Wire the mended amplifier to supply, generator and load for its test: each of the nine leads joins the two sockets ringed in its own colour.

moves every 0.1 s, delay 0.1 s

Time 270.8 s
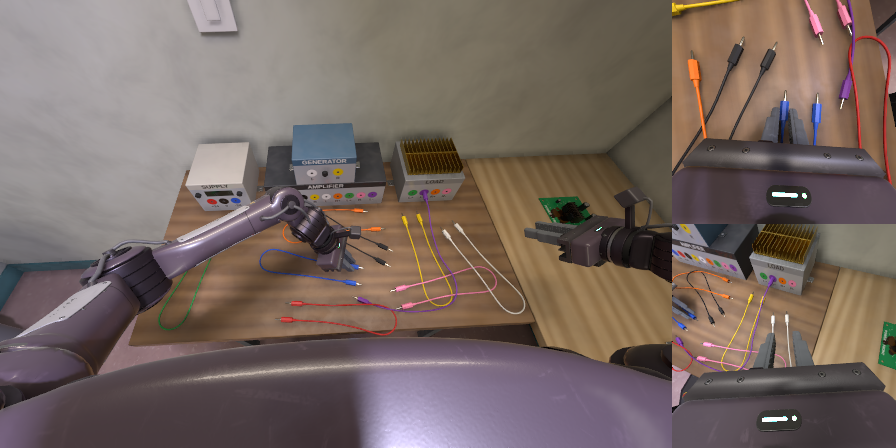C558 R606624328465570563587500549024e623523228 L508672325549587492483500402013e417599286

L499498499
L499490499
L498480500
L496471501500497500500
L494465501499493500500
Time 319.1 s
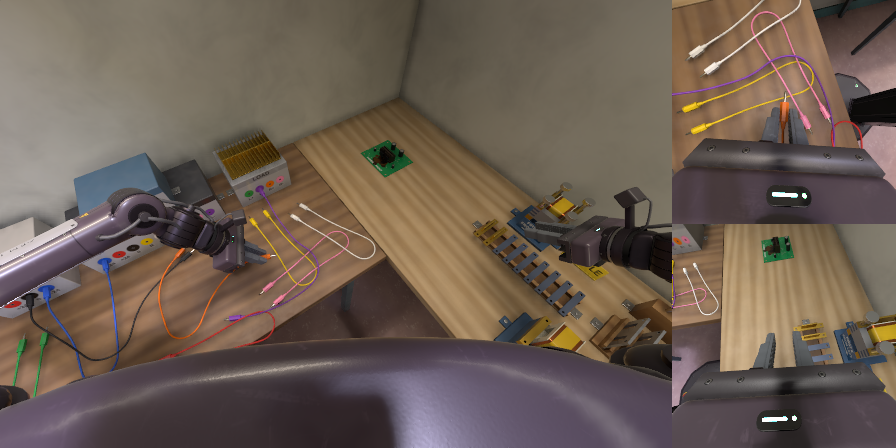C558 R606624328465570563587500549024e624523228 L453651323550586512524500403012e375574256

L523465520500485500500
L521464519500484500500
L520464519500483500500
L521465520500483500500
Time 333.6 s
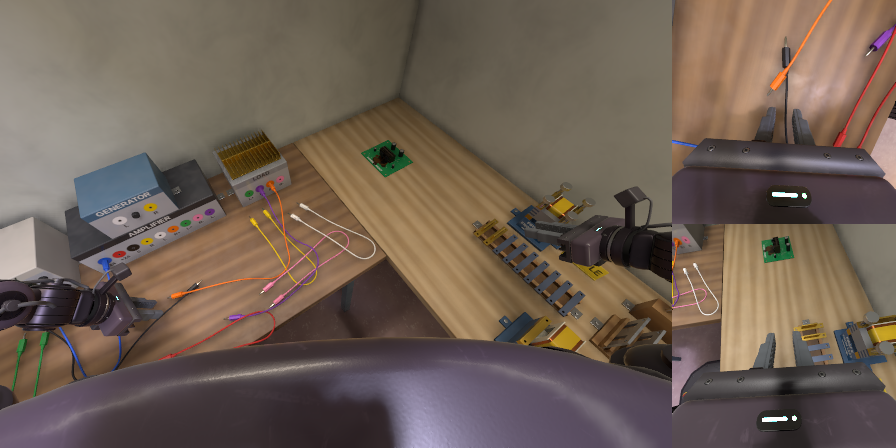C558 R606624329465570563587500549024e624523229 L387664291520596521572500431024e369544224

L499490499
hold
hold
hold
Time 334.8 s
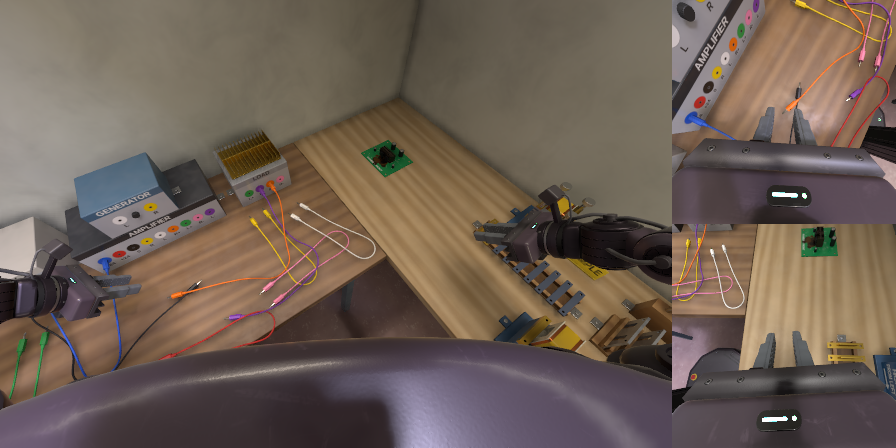C558 R579631330456574550575500566024e628530238 L385640301528585545585500447027e374535210

R450513502497488497500 L492471522511490494500e505503485
R450513502497488497500 L494473520511491495500
R450513502498488497500 L494477517509492496500
R451513503498488497500 L495483513507495497500
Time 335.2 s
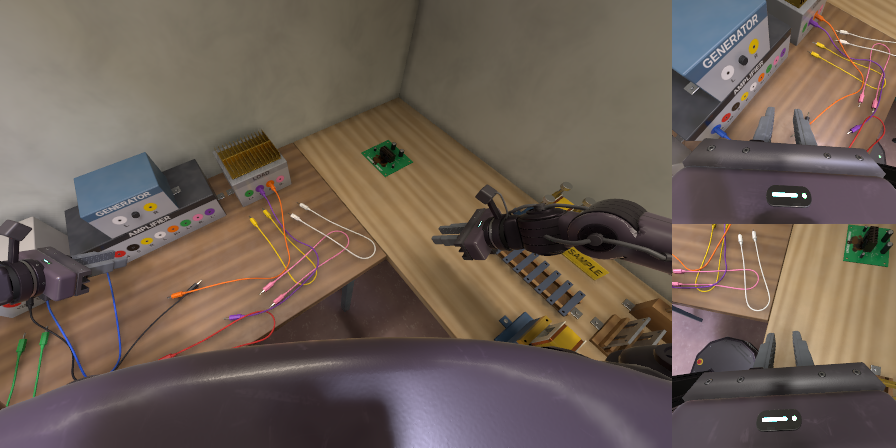C558 R556637331451579538561500579024e630545250 L381628310527573562592500460027e376535204

R451513503498489497500 L498490507504497498500
R453512502498489497500
R458510501498490497500e483533535 L500499499
R464509501499491498500
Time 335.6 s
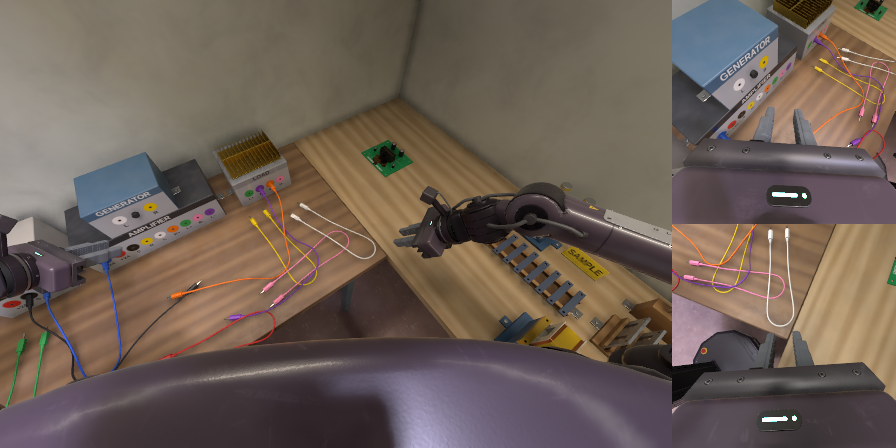C558 R535643332449582527547500588024e626565264 L380624313526570567593499464027e377536203

R472507501499494498500
R480506500499496498500
R489502500
hold
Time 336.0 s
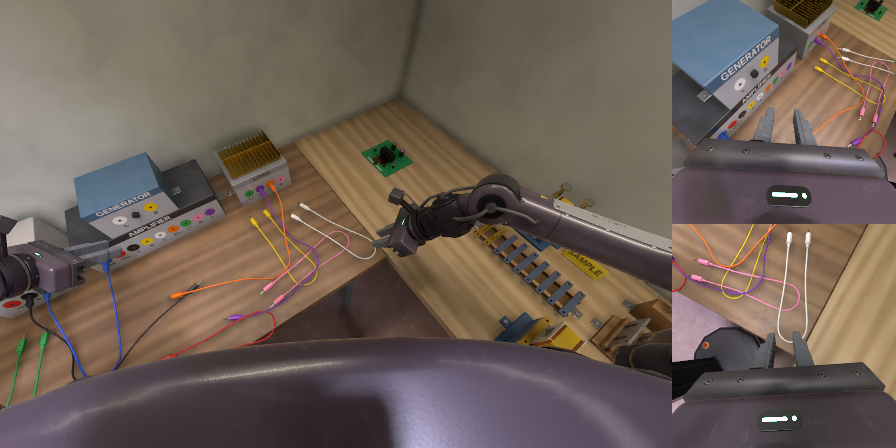C558 R523646333450584521539500592024e619574275 L380624313526570567593499464027e377536202

hold
hold
hold
hold
R502500500 L502499500
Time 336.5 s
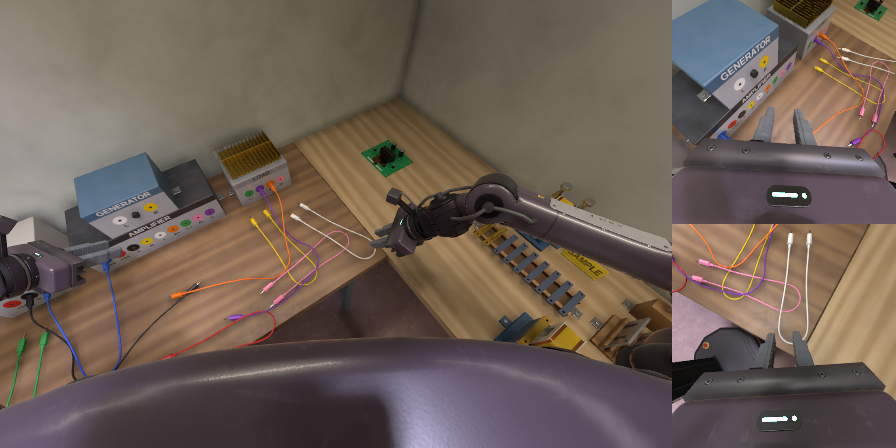C558 R523646333450584521539500592024e618575276 L380624313526570567593500464027e377536203

R503501499
hold
hold
L501499499
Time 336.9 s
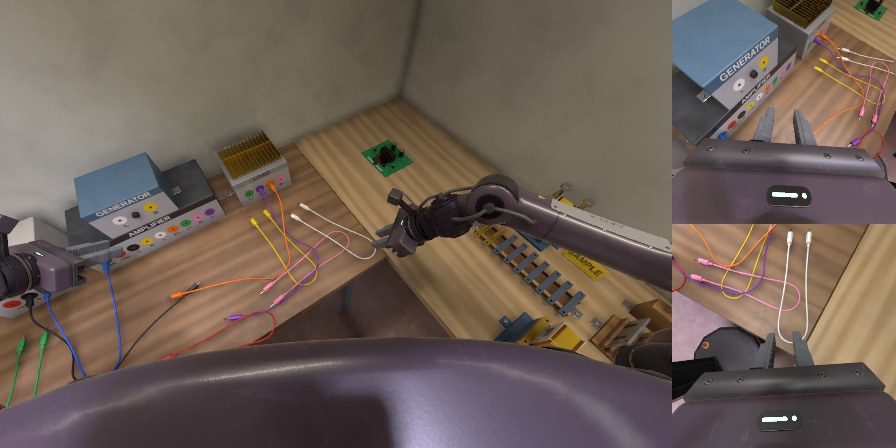C558 R523647333450584521539500592024e619575276 L380624313526570567593500464027e377536203

R501499500
B500502503
B500508512
B500517526
B499527540
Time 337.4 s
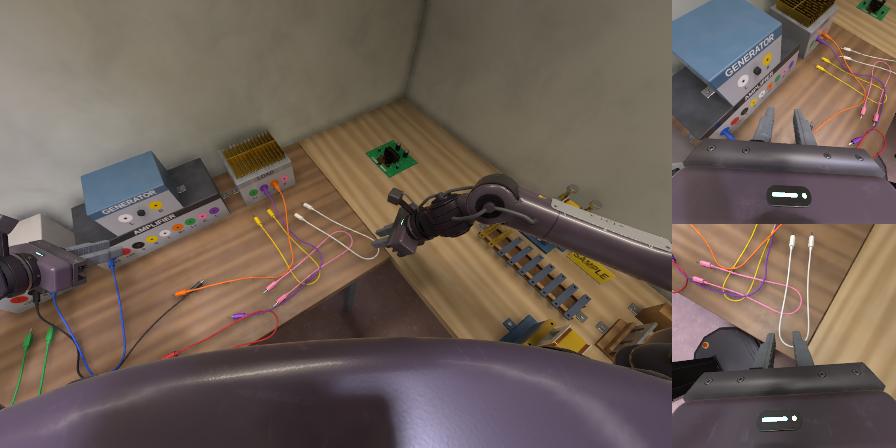C558 R523647333449584521539500592024e619575274 L380624313526570567593500464027e376536204

B499535551
B499541561
B498545567
B497547571
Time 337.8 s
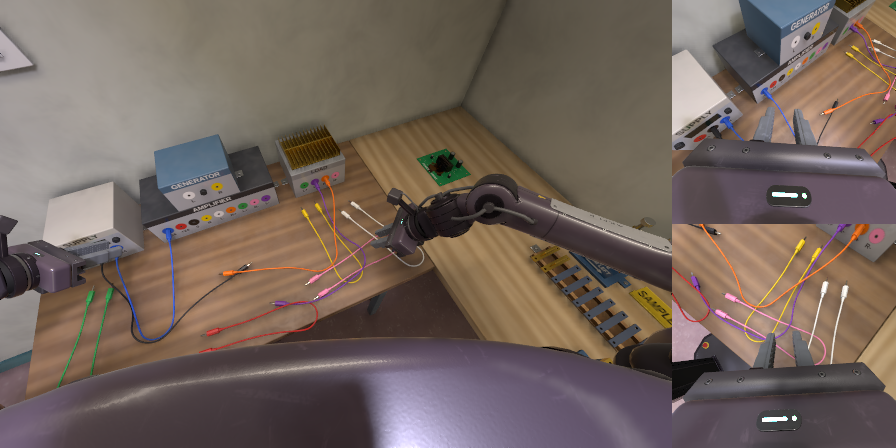C558 R523647333450584521539500592024e622575272 L380625313526570567593500464027e379536206

B497548571
B497545568
B498541563
B499536555
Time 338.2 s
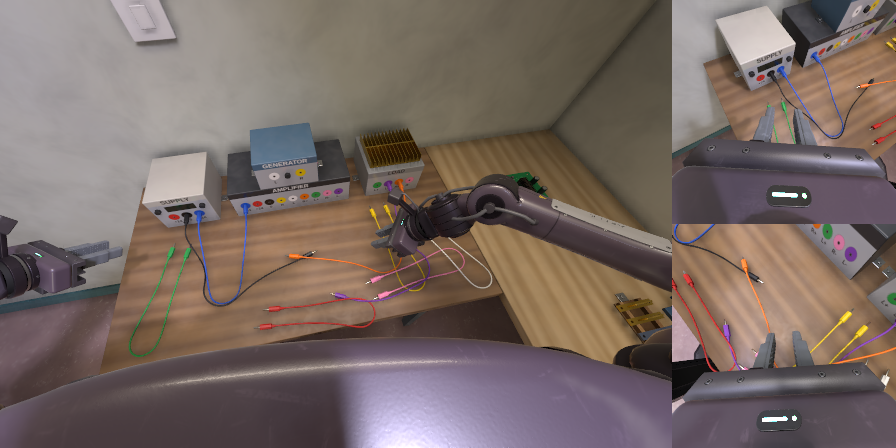C558 R524647333450584521539500592024e623574273 L381625313526570567593499464027e380536205

B499529544
B499521531
B500511517
hold
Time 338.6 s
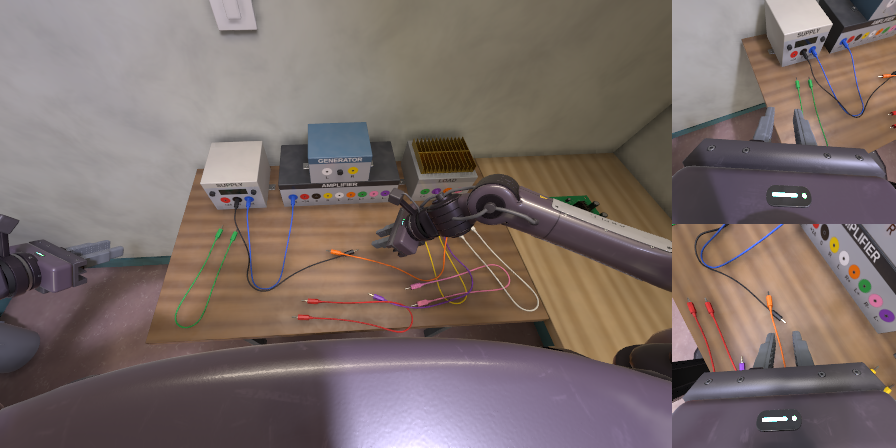C558 R525647333450584521539499592024e621574275 L382625313526570567593499464027e379536203

hold
hold
hold
hold
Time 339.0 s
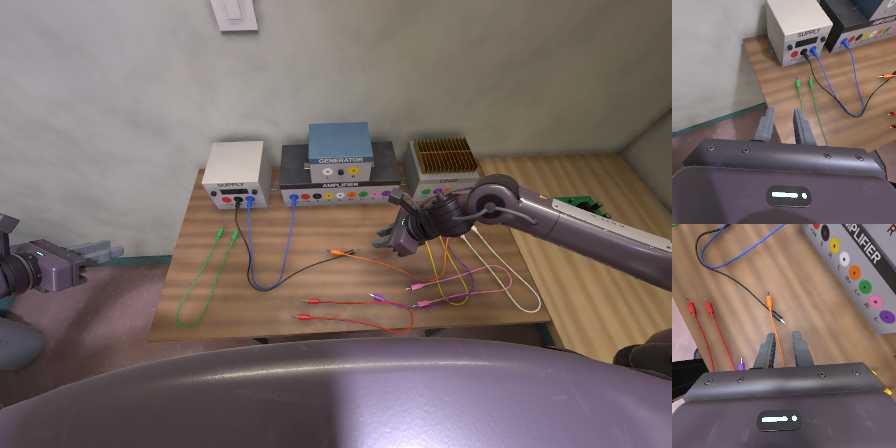C558 R523647333450584521539500592024e618574275 L380624313526570567593500464027e376536202

hold
hold
hold
hold
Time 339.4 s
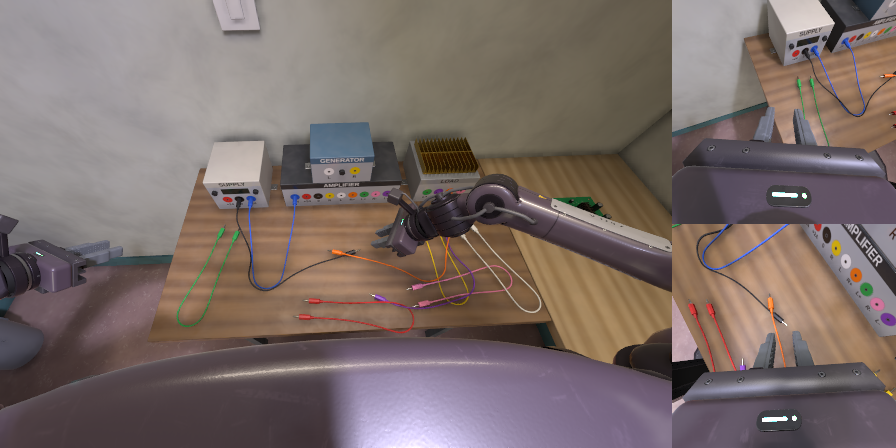C558 R524647333450584521539500592024e619575276 L380625313526570567593499464027e378536203

R491501500500498500500
R479503502500496499500
R467507504499495498500
R461511505499493498500
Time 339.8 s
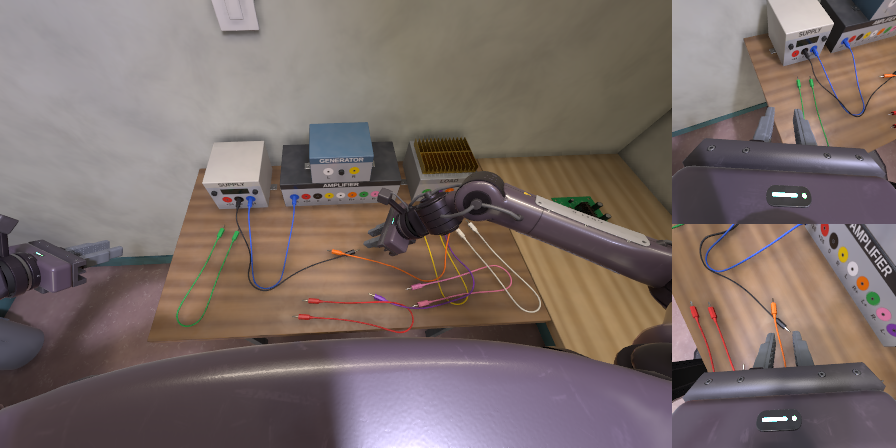C558 R517648334450584519535499594024e615577279 L380624313526570567593500464027e377536203

R463518504499492497500
R470524502500493497500
R483525500500495499500
R495523499
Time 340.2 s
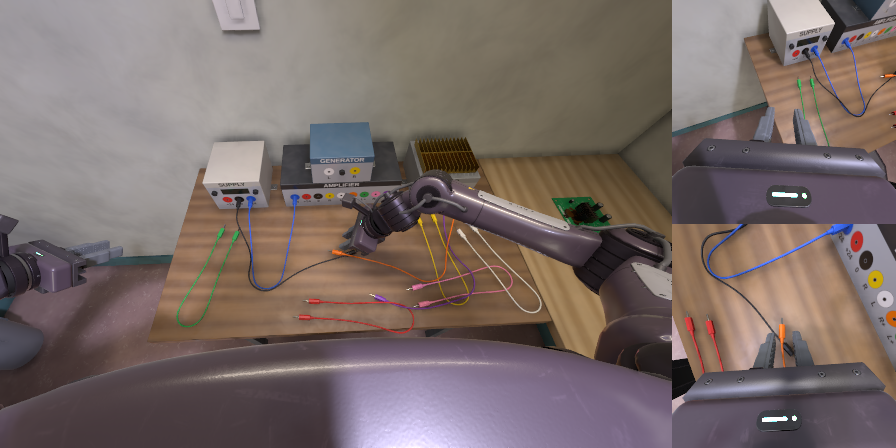C558 R502657335451586513525500597024e602586290 L381625313526570567593499464027e378536202

R500514499500499500500
R501504499
hold
hold
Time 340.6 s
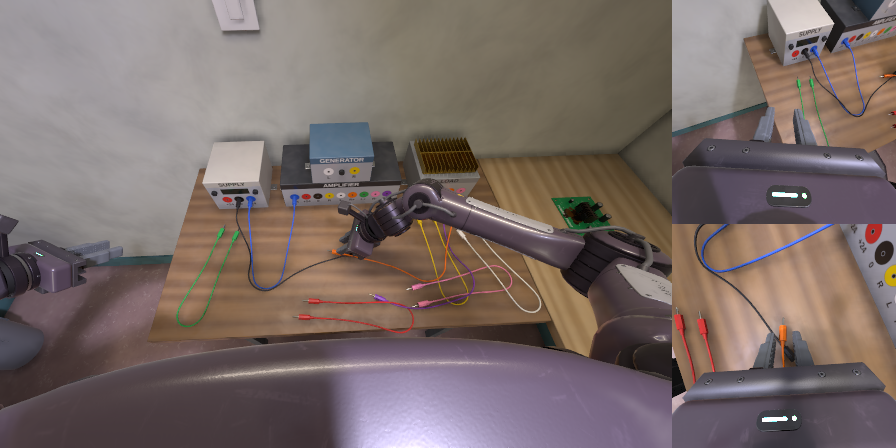C558 R501662335451587512523500597024e599589290 L381624313526570567593500464027e377536202

hold
hold
R501499499500500500476
hold
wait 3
